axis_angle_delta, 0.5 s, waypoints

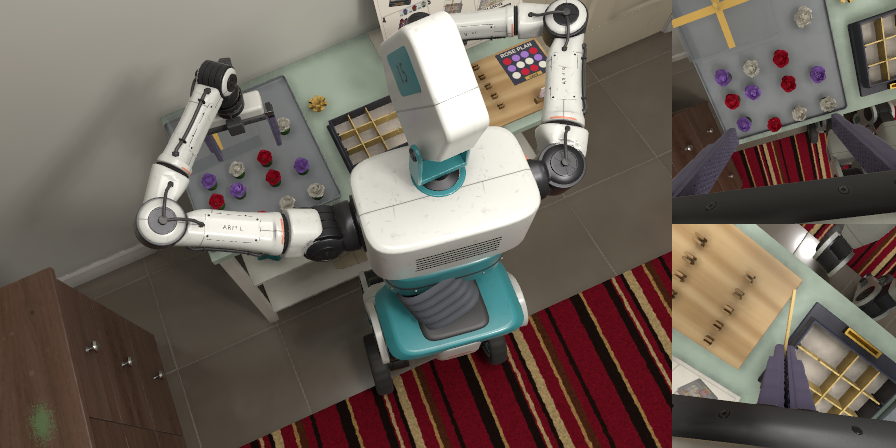R 442 -91 116, -4 -3 -100, -60 80 0, 2. L 344 356 270, 0 0 -100, 0 -100 0, 128. Base. Camera -426 207 1461, 40 0 -92, -24 -96 -11

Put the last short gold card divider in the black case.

right position: 1.1 6.8 -1.6; rotation: -0.01 0.03 -1.00 24.8; gripper: 0.0
left rotation: -1.00 -0.01 -0.01 0.1
base: 0.0 0.0 0.0
